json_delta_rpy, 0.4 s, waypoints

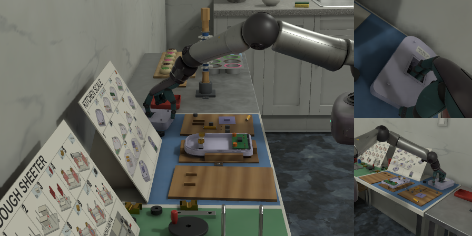R 727 -20 36, 0 0 -100, 99 12 0, 61, tips 15 7 124, 24 83 125, 6 83 125, -10 41 57, -21 41 51. Base. Camera 60 1636 641, 33 -89 -33, -94 -34 -2

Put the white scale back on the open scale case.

{"arm": {"position": {"x": -10.7, "y": 0.5, "z": 53.5}, "rotation": {"roll": 0.0, "pitch": -0.1, "yaw": 0.0}, "grip": 0.48, "thumb": {"thumb_x": 0.9, "thumb_y": 21.3, "thumb_z": -2.0}, "index": {"index_x": -0.2, "index_y": -11.1, "index_z": -1.1}, "middle": {"middle_x": -0.4, "middle_y": -11.1, "middle_z": -2.1}, "ring": {"ring_x": -0.5, "ring_y": 0.4, "ring_z": -0.4}, "little": {"little_x": -0.1, "little_y": 1.2, "little_z": -1.1}}}
